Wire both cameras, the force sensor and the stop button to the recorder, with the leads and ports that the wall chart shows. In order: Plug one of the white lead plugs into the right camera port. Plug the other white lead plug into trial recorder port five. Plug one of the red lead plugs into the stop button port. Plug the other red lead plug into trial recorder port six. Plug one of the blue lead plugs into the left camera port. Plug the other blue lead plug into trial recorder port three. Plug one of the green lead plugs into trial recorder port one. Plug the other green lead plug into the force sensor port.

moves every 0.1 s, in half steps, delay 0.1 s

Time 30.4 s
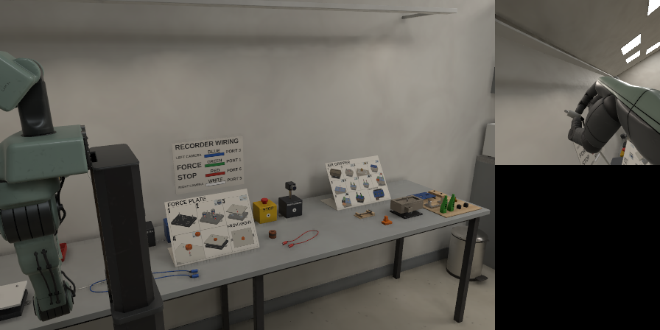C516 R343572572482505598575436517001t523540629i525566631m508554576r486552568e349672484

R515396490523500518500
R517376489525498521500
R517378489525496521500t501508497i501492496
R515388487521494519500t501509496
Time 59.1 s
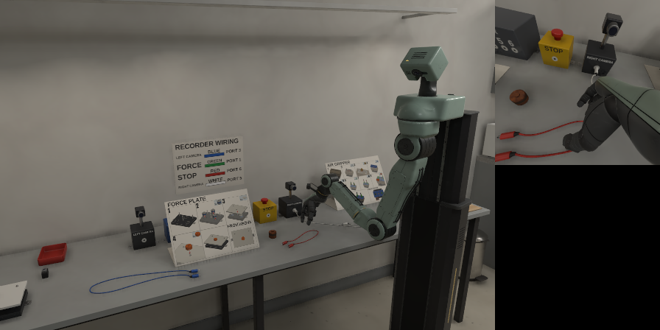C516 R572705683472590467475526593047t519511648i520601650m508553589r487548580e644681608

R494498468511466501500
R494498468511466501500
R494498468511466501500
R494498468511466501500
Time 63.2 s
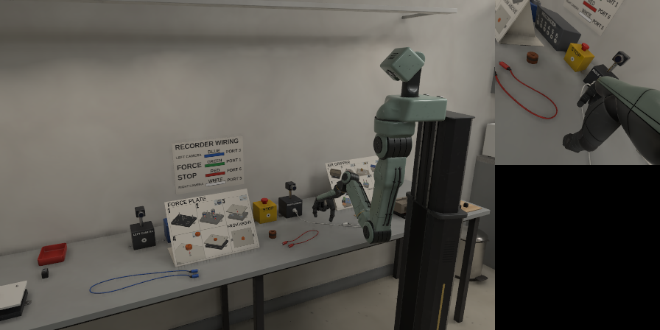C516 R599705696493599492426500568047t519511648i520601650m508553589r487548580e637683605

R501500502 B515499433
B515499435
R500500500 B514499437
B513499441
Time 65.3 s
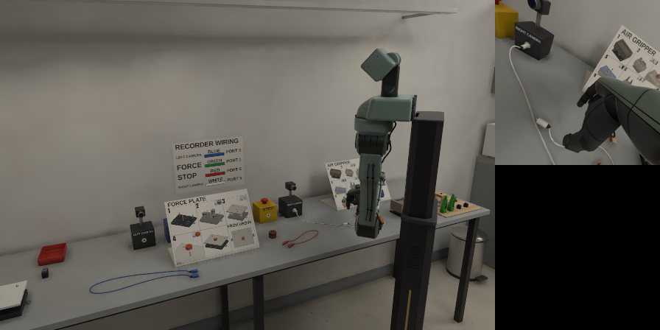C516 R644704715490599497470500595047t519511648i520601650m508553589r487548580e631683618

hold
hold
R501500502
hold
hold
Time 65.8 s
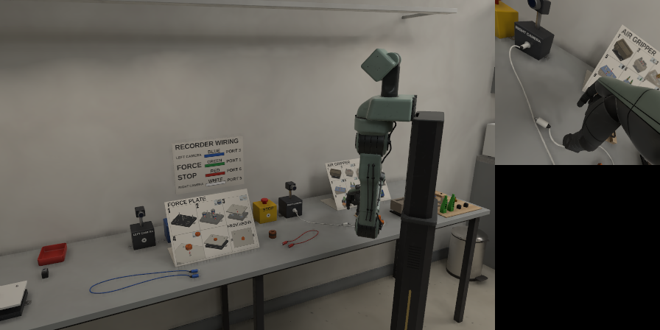C516 R644705715490599497470500595047t519511648i520601650m508553589r487548580e631683618

hold
hold
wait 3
R486512496504502499500
R472526495508502501500
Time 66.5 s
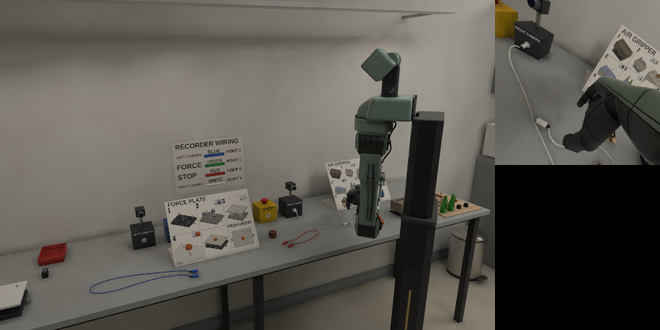C516 R644705716490599497470500596047t519511648i520601650m508553589r487548580e631683618

R460538492511502504500
R455544490511502504500
R469540492510502502500
R488530495
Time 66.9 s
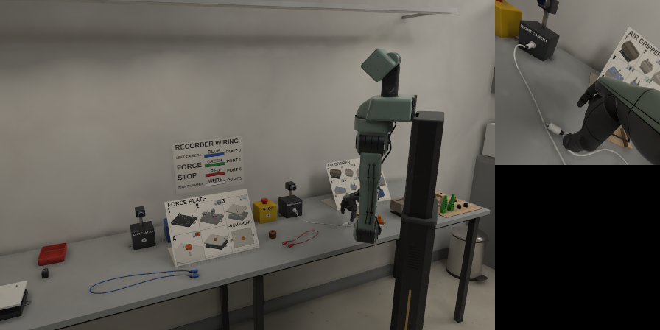C516 R635713714489599504472492596047t519511648i520601650m508553589r487548580e626684609

R497522500
R498518501
R499512498
R500508497
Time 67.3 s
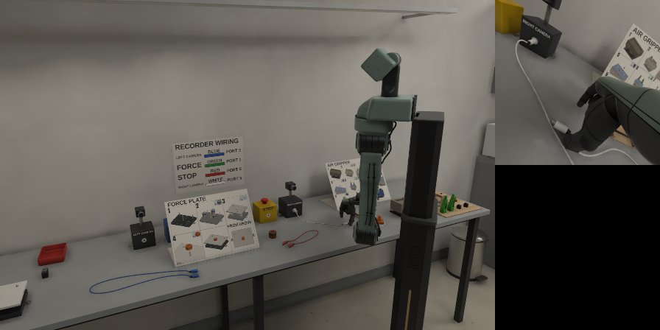C516 R634718714488599506472491596047t519511648i520601650m508553589r487548580e625684605

R500506494
R501506489
R499506483
R496506477t501496501
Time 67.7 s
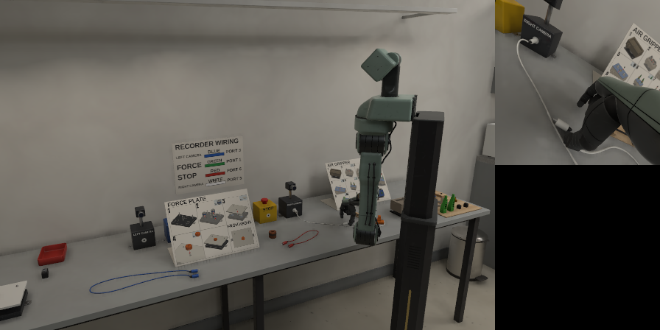C516 R634718713488599506472491596043t519515648i520601650m508553589r487548580e624684604

R494506474t501494501
R495506473t501492501
R495506475t502491500
R496506483t502490500
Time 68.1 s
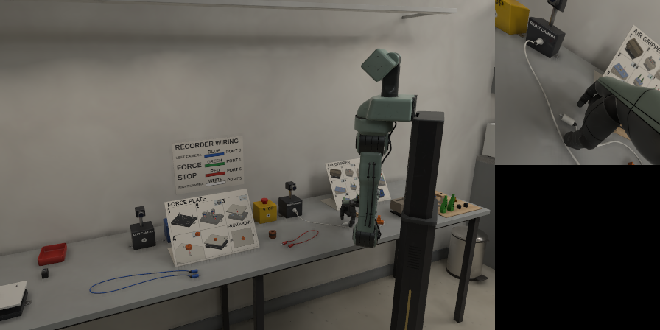C516 R633718708489599506472491596043t519514649i520601650m508553589r487548580e622684599

R498506488t502491499
Rt502492499
Rt501493499
hold
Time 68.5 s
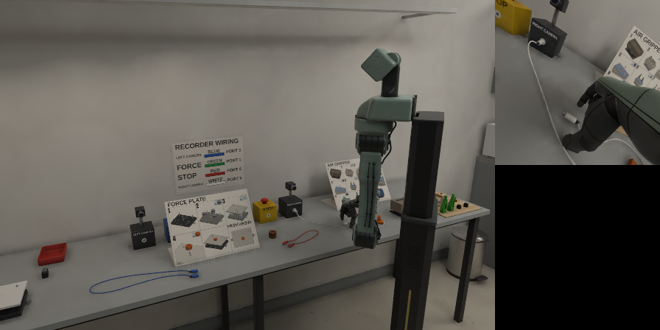C516 R633718706489599506472491596049t520509648i520601650m508553589r487548580e622684598

hold
R500506500490500498500t500499500i500499498
R498506501482500497500t500506495i500496492
Rt500508492i500496492
R500502500497500500500t499506493i500496492
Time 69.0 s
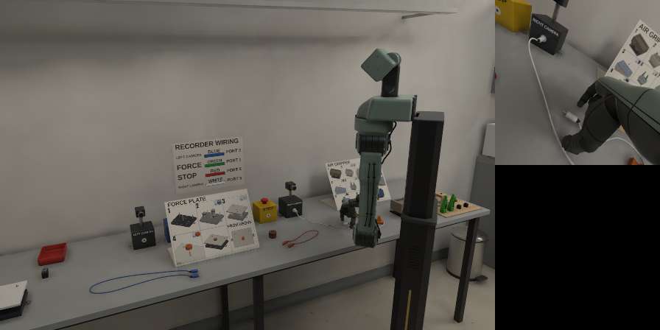C516 R633719706490599499472498596046t520510647i520598647m508553589r487548580e623684601

R500506497t500503494i501496492
R500510497t501505491i501496492
R500514500t502506490i502496492
R498518501t501505492i501496495
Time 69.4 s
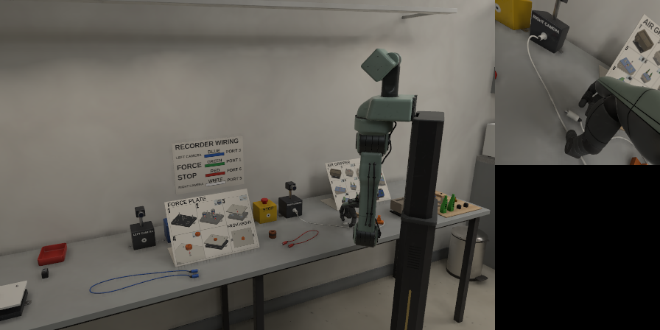C516 R633720706490599498472499596035t521518637i521592635m508553589r487548580e623684601

R500518500t501504496i501496498
R500518500t500504498i500496499
R500514500i500495500
R500514500t499498502i501495500
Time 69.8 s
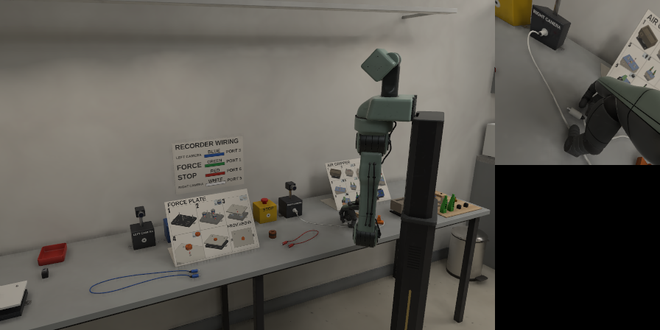C516 R633724706490599498472500596027t522524629i522587631m508553589r487548580e623684601

Ri501495500
Ri501495500
Ri500495500
Ri500495500
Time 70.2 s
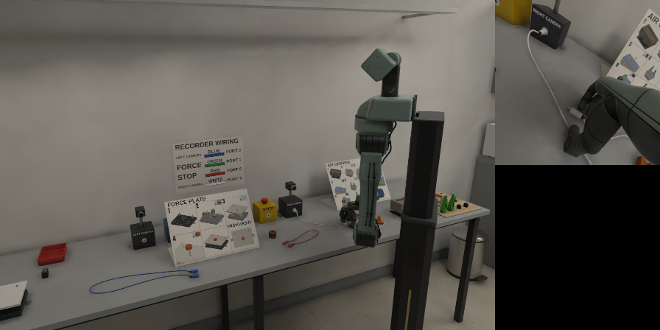C516 R633724706490599497472500596024t523523629i523581630m508553589r487548580e623684601

Ri500495500
Ri501495500
Ri501495500
Ri501495500
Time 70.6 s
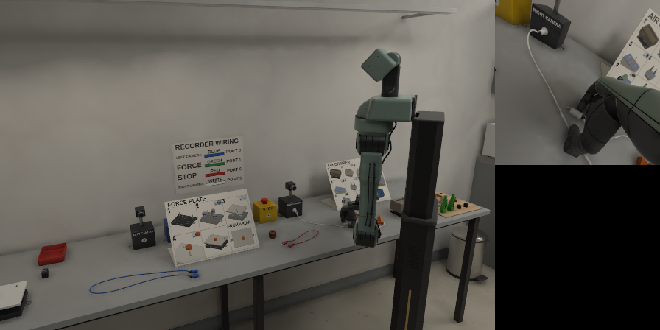C516 R633724706490599497472500596021t523523629i524574631m508553589r487548580e623684601

Ri500495500
Ri500495500
Ri500495500
Ri501495500
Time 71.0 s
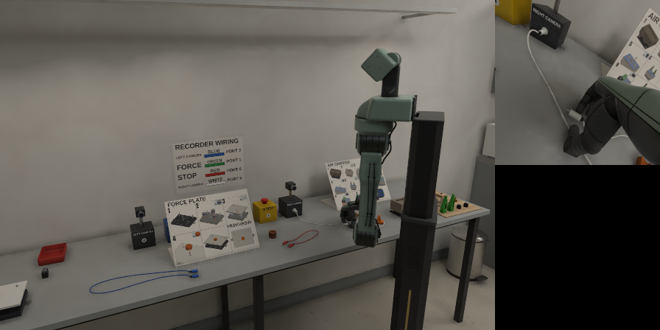C516 R633724706490599497472500596018t523523629i524568631m508553589r487548580e623684601

Ri501495500
Ri501495499
Ri501495499
Rt499502500i500498499
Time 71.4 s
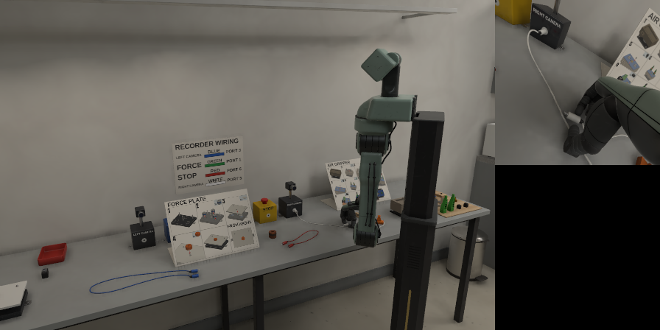C516 R633724706490599497472500596015t523523629i526561631m508553589r487548580e623684601

Rt499501500
Ri500499499
Rt499503500i501495498m500500499r500501498
Rt499507499i501492496m500500496r500500496
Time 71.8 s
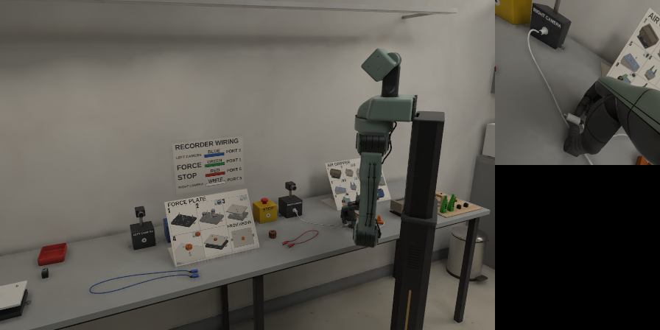C516 R633724706490599497472500596013t523524628i526560630m508553589r487548580e623684601

Rt500509499i502492496
Rt500508499i501495497m500500496r500500496
Rt500507499m500500496r500500497
Rm500500496r500500497
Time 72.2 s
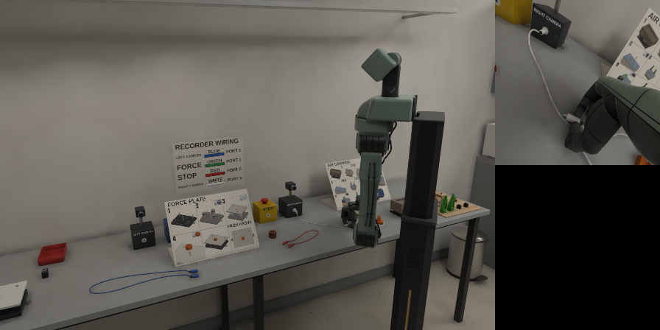C516 R633724705490599497472500596005t523530628i526556629m508553585r487548575e623684601

Rt499506498m500500496r500501497
Ri501493495m500500496r500501497
R497510505
R497506505t500505498m500500497r500501497
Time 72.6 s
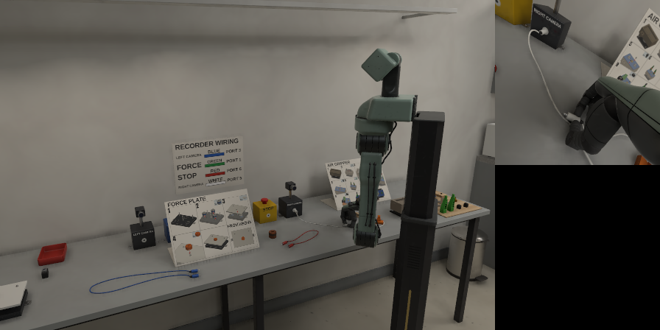C516 R633724705490599497472500596004t523532628i526558630m508553580r486549571e623684601

R498504507
R496498511m500501498r500501498
R494496518
R491498526t500505497r500502499
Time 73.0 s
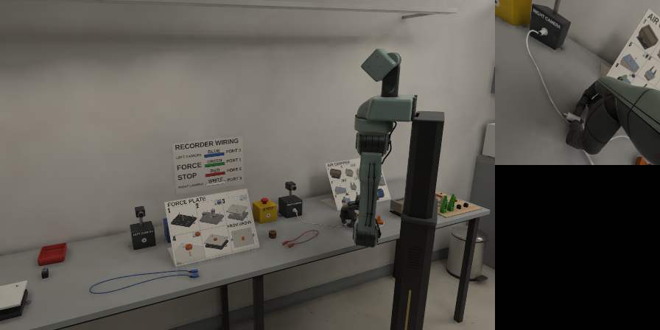C516 R633724707490599497472500596003t523533629i527559630m508553577r486550568e623684601

R490498532
R490496532
R493498526
R494498518
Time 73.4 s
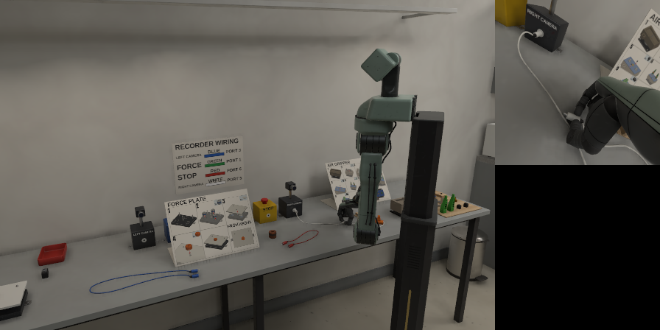C516 R631723713490599497472500596003t523534629i527560630m508554576r486552567e625684606

R498500510
hold
R500500500
hold
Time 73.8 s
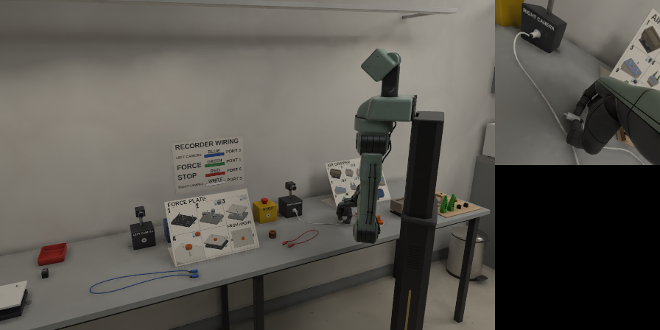C516 R630723716490599498472500596003t523534629i527560630m508554576r486552567e626684609

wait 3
R498500504
R498502510
R496502514
R494502515
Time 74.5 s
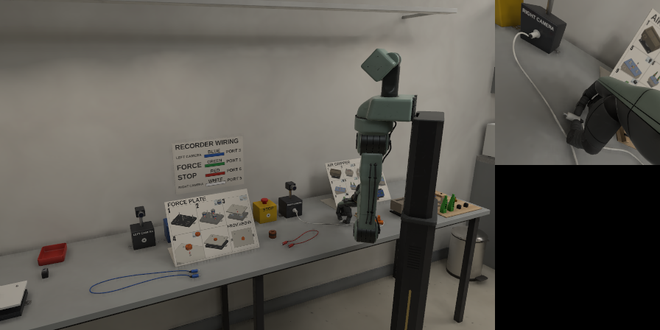C516 R630723717490599498472499596003t523534629i527560630m508554576r486552567e626684609

R496500511
R498500507
hold
hold
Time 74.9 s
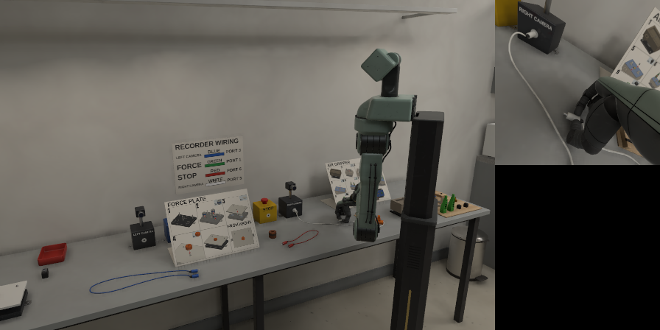C516 R629724719490599498472500596003t523534629i527560630m508554576r486552567e626684611

hold
R500498500t500502499i500495497
Rt499500500i500499500
Rt500499500i501500500
Ri501500500
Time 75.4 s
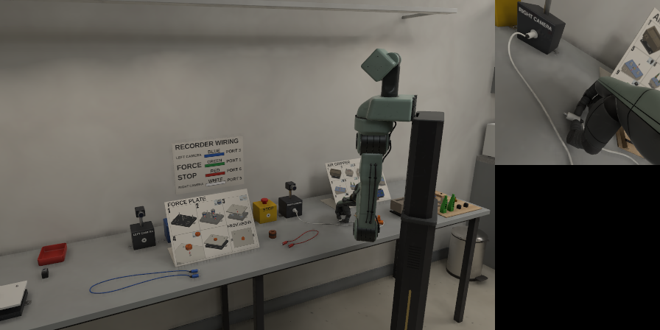C516 R629723719490599498472499596004t523534630i526561631m508554576r486552567e626684611

Rt501499499i500501499
Ri500501500
Rt500494501i499505500m500500501r500500501
Rt500491501i498512500m500499506r500498505
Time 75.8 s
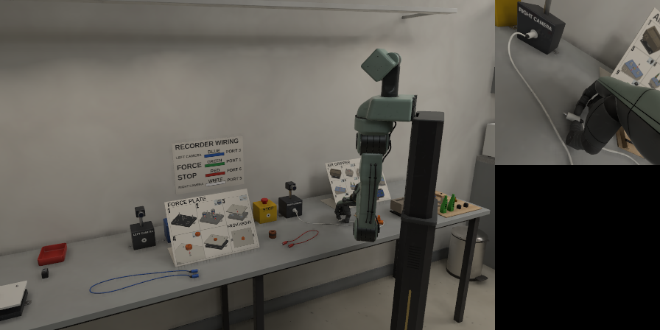C516 R629723719490599498472499596007t523532629i527562631m508554576r486552567e626684611

Rt499494500i497514499m500500507r500499506
Rt500499499i498511500m500500507r500499506
Rt500503499i499505500m500500507r500499506
Rt500503499i499502500m500499506r500498505
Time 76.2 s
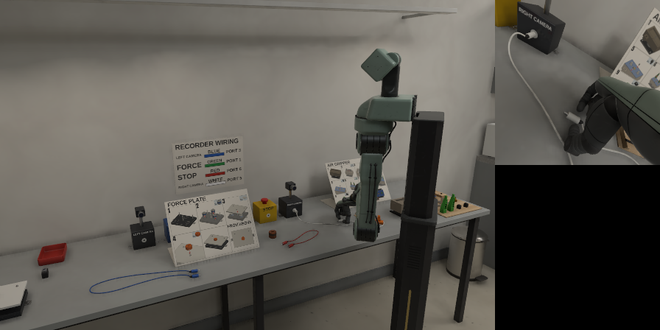C516 R629723719490599498472499596021t522525629i524576631m508553583r486551573e626684611

Rt499503500r500498504
Rt500503500
Rt500503500
Rm500500501r500500501
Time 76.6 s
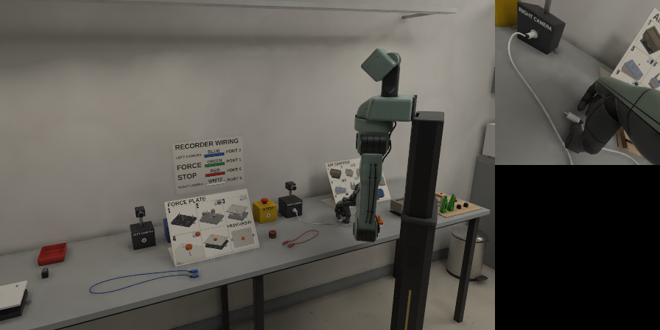C516 R629723719490599498472499596017t522529629i523578631m508552589r487548579e626684611

Rt500502500
Rt500502500
Rt500503500
Rt500503500
hold
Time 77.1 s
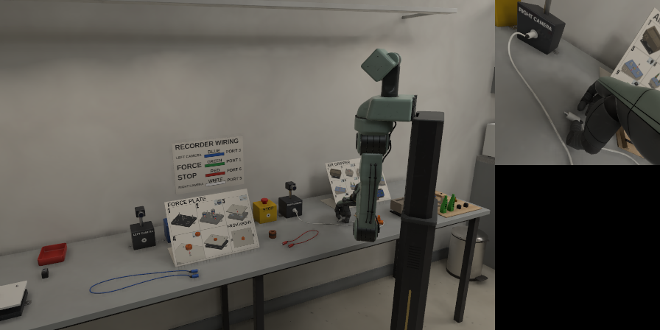C516 R629723719490599498472499596012t523534629i523578631m508552590r487548580e626684611

hold
hold
R500502497499500498500
R499504493
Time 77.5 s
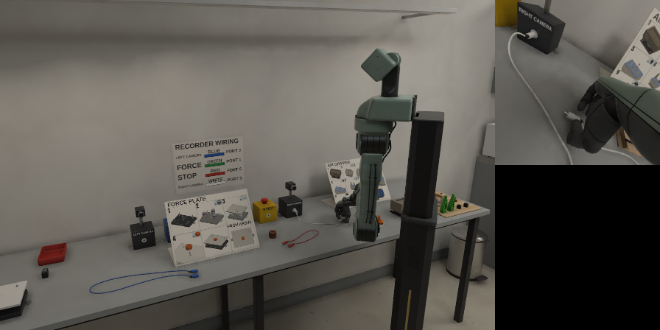C516 R629723719490599498472500596011t523535629i523578631m508552590r487548580e626684611

R501506492
hold
R500502497
hold
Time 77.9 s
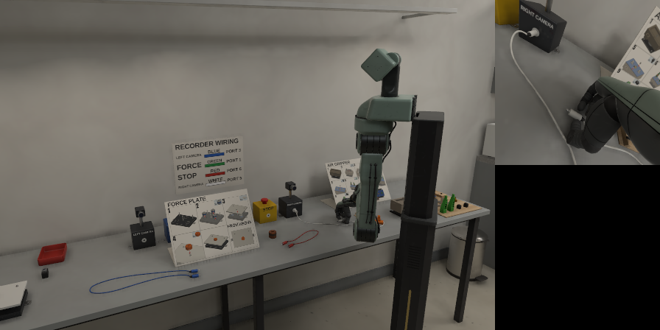C516 R629724718491600497472500596011t523535629i523578631m508552590r487548580e626684610

hold
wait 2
Ri500498500
R500500497t500504500i501495500
R503500495
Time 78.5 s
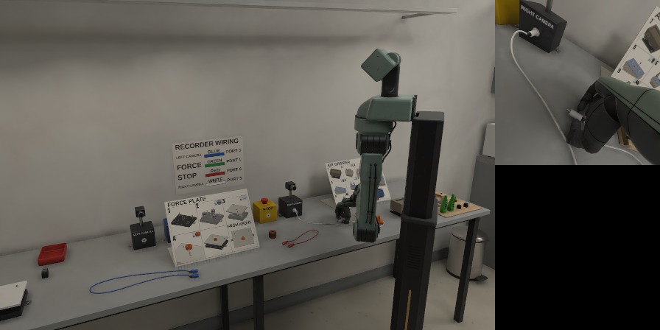C516 R629724718491600497472500596010t523535629i523577631m508552590r487548580e626684610

Ri501495500
Rt499502500i500495500
Ri500495500
Rt500502500i501495500
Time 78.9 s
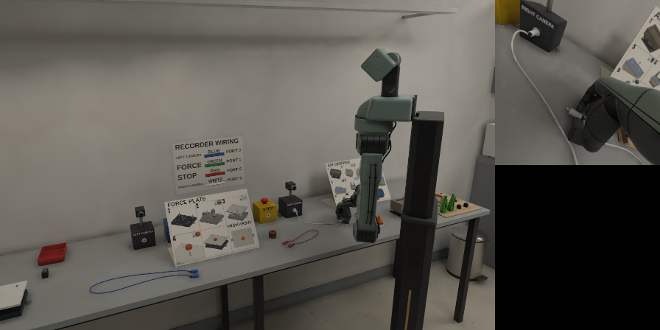C516 R630724717491600497472500596003t522539629i524571631m508552590r487548580e626684610

Rt500499500i500499500
Rt501502498i501498498m500500499r500500499
Rt501506497i501495497m500500496r500500496
Rt501508496i501493496
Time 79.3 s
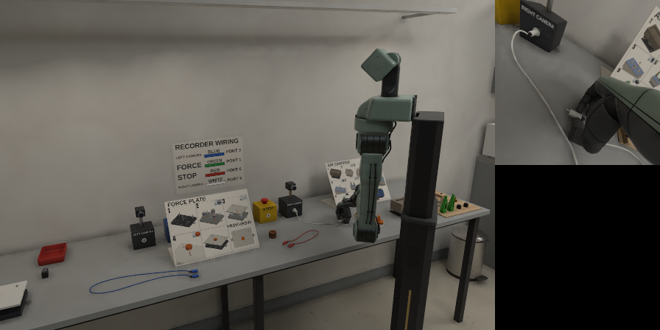C516 R630724717491600497472500596002t522539628i525569630m508552589r487548579e626684610

Rm500500496r500500496
R500496500t501508497i501492497m500500496r500500497
R500488500m500500496r500500497
R503476500500502500500t501508497m500500496r500501497
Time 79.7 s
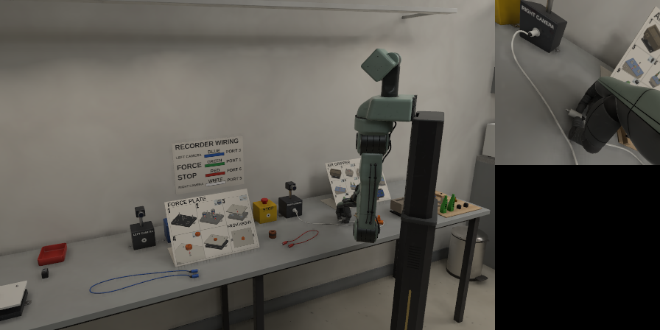C516 R630724717491600497472500596000t522540628i525567630m508552583r487548574e626684610

R510466499m500500496r500501497
R526456499503504500500
R541448496504506499500m500500497r500501497
R558440498504510499500
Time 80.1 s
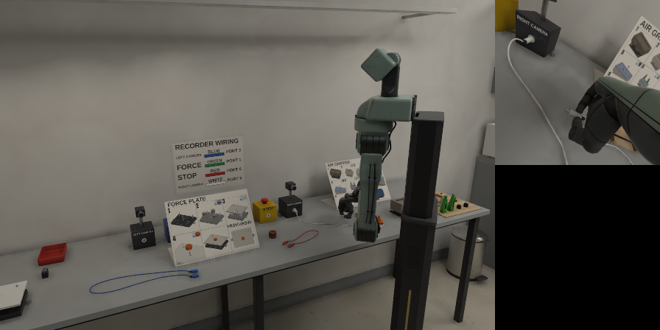C516 R634716717491600499475498597000t522540628i525567630m508552579r487549571e627684611

R570438499506512498500m500501498r500501498
R578436500507512499500
R578434500507512499500m500501498r500501499
R578432502509512498500
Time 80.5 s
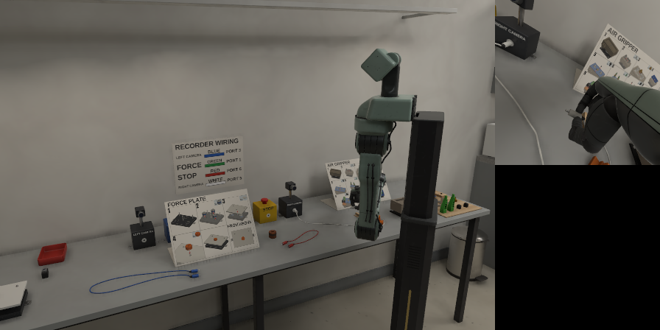C516 R649702717491599505483493598001t522540628i525567630m508553577r486551568e629684614

R576432504509512495500
R575428505509510495500
R572428505509510498500
R571426503510512497500
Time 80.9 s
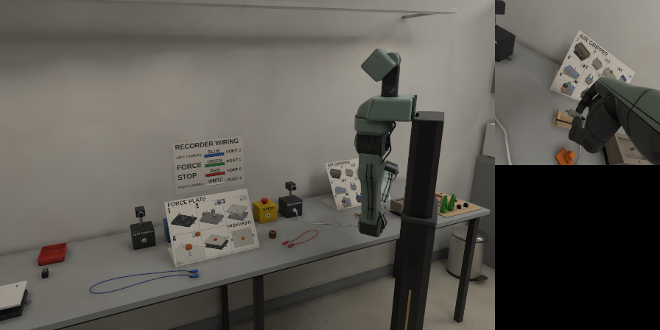C516 R666686718494599513491486599001t522540628i525567630m508554575r486551568e636682621

R567424501510510497500
R562420500510510497500
R560418499513510497500
R553416497513508497500
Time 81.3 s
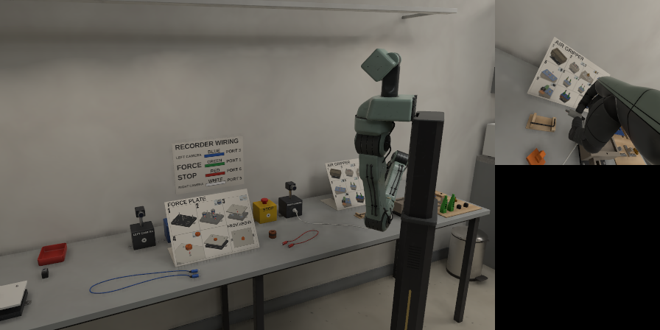C516 R681669718498597522499478597001t522540628i525567630m508554575r486551568e645679628

R547410494513508497500
R541408489513508497500
R530406486515506496500
R521404482513504494500
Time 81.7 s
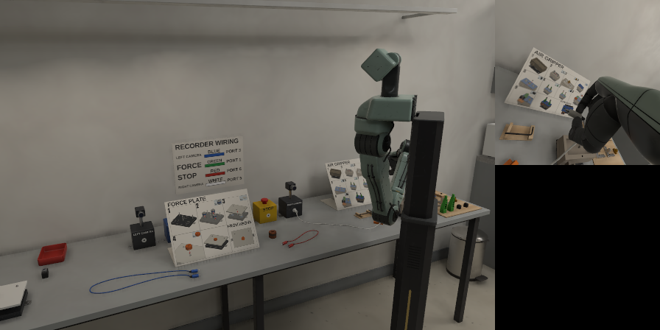C516 R691646717502594534504466594001t522540628i525567630m508554575r486551568e658673635

R512402480513504494500
R502402477515504496500
R495404475515502496500
R491414476513502497500
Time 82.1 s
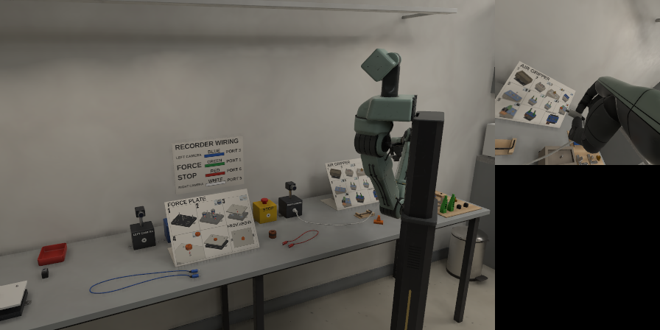C516 R693627713507590543505457590001t522540628i525567630m508554575r486551568e666668639

R488428479510502497500
R490450485507500496500
R494468492506500498500
R497484497503500500500
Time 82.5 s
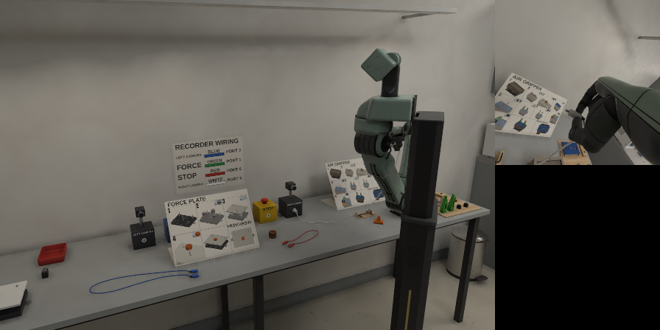C516 R691612709510586550504450586001t522540628i525567630m508554575r486551568e675662643

hold
hold
hold
hold
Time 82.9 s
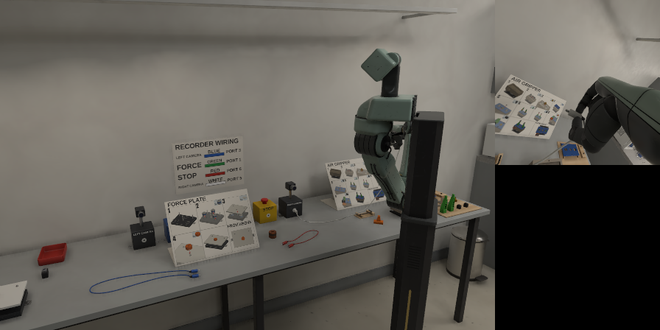C516 R691611709510586550505450586001t522540628i525567630m508554575r486551568e675661643

hold
hold
hold
hold
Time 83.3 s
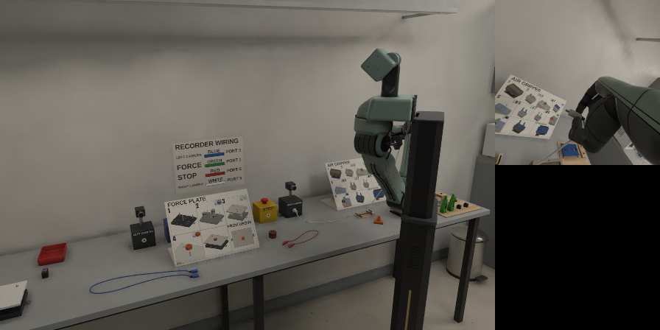C516 R691612709510586550505450586001t522540628i525567630m508554575r486551568e675661643

R490496498500498503500
R481490495501494507500
R465484496502488514500
R451478494501484520500
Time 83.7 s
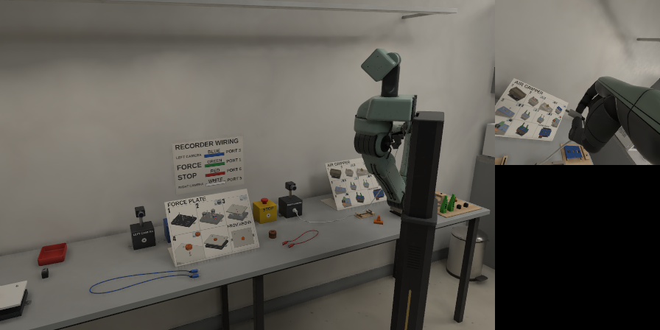C516 R687610708505586550504449586001t522540628i525567630m508554575r486551568e676661644

R437474493501480523500
R427472494500478528500
R420476494497478531500
R417480497496478529500
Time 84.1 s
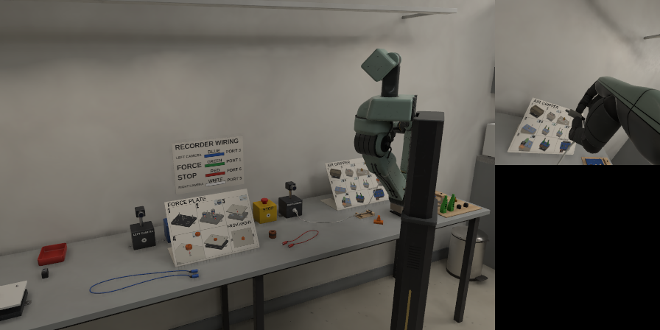C516 R672605707481585550501449586001t522540628i525567630m508554575r486551568e679658646

R413486500493478529500
R412494501490478532500
R409502503487480532500
R407510505485480528500
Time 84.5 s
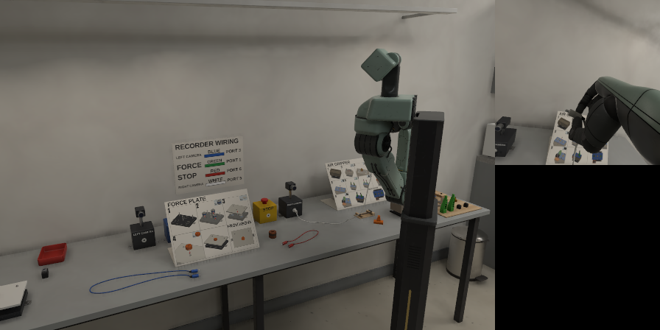C516 R649603707453580538497456590001t522540628i525567630m508554575r486551568e674657652

R404520507482482528500
R404530510481486527500
R404538510478490524500
R404544510475492523500
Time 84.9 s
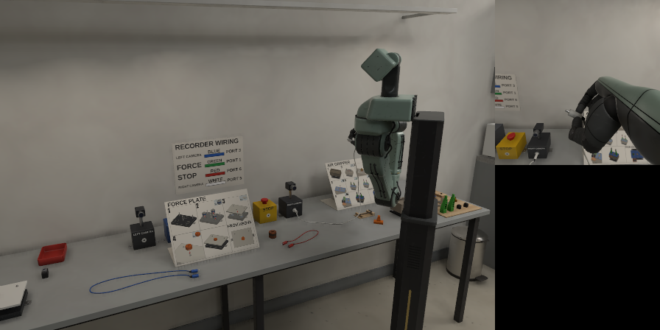C516 R627609708434573520495469595001t522540628i525567630m508554575r486551568e660663655

R407550508473494520500
R410554508473498518500
R410558508473502515500
R411562507471502512500
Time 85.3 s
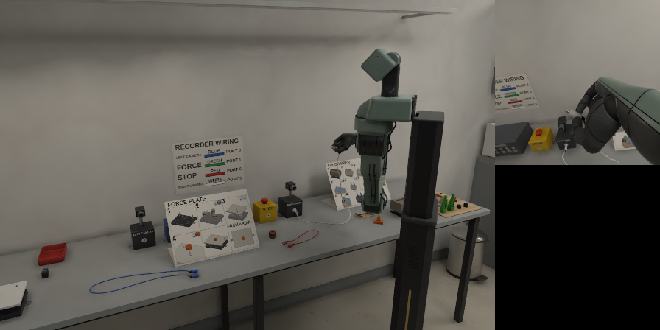C516 R609618709425566505495487599001t522540628i525567630m508554575r486551568e648669653

R413566502468504509500
R415566501467506507500
R416568500467508504500
R418568499466508503500t502508497i501492495
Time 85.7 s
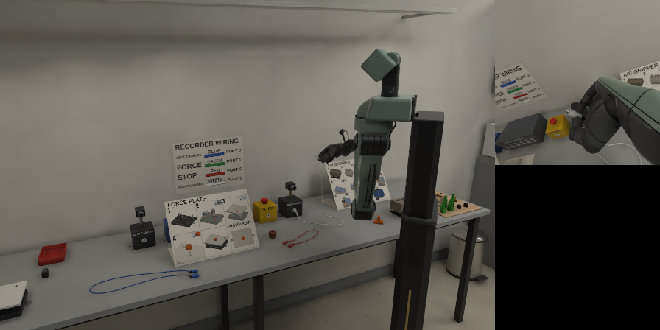C516 R589633709420560491498511599001t522540628i525567630m508554575r486551568e633675646

R418568496467508501500
R417570494466510500500
R417570491465512498500
R419568487466512497500
